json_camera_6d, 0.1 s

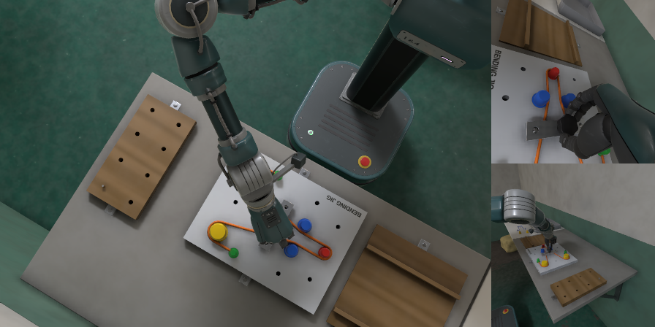R 70 138 1107, 0 18 98, 47 87 -16, 27, tips 17 25 124, 25 67 126, 6 66 125, -10 43 56, -22 42 51. Base. Camera 1184, 0 -18 -98
{"arm": {"position": [0.070, 0.138, 1.107], "rotation": [0.884, -0.460, 0.086, 0.468, 0.868, -0.163], "gripper": 0.027, "thumb": [0.017, 0.025, 0.124], "index": [0.025, 0.067, 0.126], "middle": [0.006, 0.066, 0.125], "ring": [-0.010, 0.043, 0.056], "little": [-0.022, 0.042, 0.051]}, "base": [0.000, 0.000, 0.000]}

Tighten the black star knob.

{"arm": {"position": [0.072, 0.136, 1.105], "rotation": [0.967, -0.250, 0.042, 0.253, 0.952, -0.170], "gripper": 0.012, "thumb": [0.019, 0.054, 0.114], "index": [0.022, 0.050, 0.120], "middle": [0.005, 0.054, 0.120], "ring": [-0.010, 0.042, 0.056], "little": [-0.021, 0.042, 0.051]}, "base": [0.000, 0.000, 0.000]}
